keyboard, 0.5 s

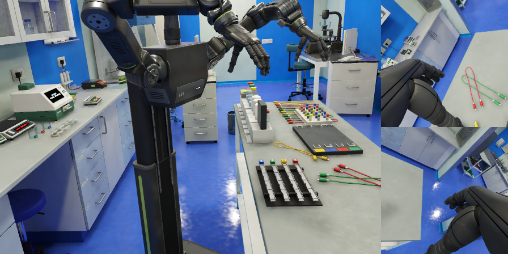R 140 133 830, 0 100 0, 82 0 -57, 81, tips 13 -10 103, 18 89 104, 3 90 105, -11 90 102, -24 88 86. L 429 164 1192, 0 100 0, -82 0 57, 81, tips 13 10 103, 18 -89 104, 3 -90 105, -11 -90 102, -24 -88 86. Base. Camera 614, -2 32 95, 100 6 0

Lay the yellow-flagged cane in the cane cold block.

R> a1 L> a1 B 28 -11 -12.1
